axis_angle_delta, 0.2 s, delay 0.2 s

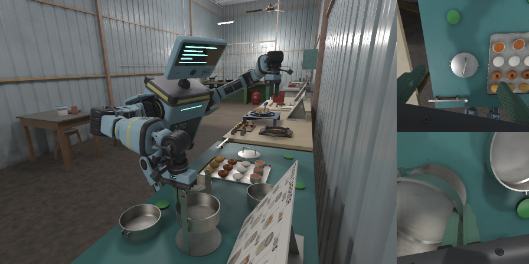R 526 -471 111, 0 1 -100, -98 -18 0, 4. L 498 306 372, 0 0 -100, 0 -100 0, 110. Base. Camera 986 -897 534, -63 72 -28, 76 65 -3

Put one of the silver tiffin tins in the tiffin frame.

right position: 0.0 0.0 -5.9; rotation: 0.09 -1.00 0.02 0.3; gripper: 0.0
left position: 0.0 0.0 0.0
base: 0.0 0.0 0.0
